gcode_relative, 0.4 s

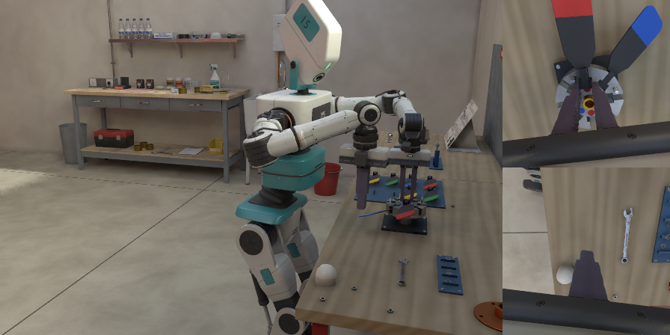R 405 -399 184, 0 0 -100, 100 -1 0, 0. L 473 -46 107, 1 0 -100, -99 -14 -1, 20. Base. Camera 730 -1723 651, -44 86 -26, 89 45 -1

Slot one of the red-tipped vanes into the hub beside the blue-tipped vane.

T1 G91 G1 X0.0 Y0.0 Z0.0 A0.0 B0.0 C0.0 S0.5
T2 G91 G1 X-0.8 Y-0.4 Z-5.3 A0.0 B0.0 C0.0 S0.0
